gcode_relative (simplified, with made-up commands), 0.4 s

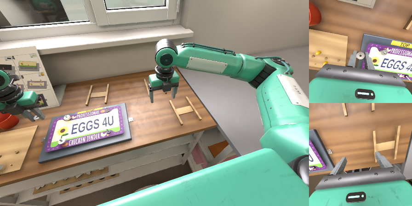R 500 -167 117, 0 -1 -100, 0 -100 1, 92. L 558 366 92, 1 0 -100, 0 -100 0, 24. Base. Head -16 48. Camera 131 -21 522, 64 -19 -75, -28 -96 0

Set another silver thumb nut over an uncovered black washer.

T1 G91 G1 X0.0 Y-0.3 Z-0.1
T2 G91 G1 X1.6 Y-92.7 Z0.6 A0.1 B0.0 C0.0 S16.4
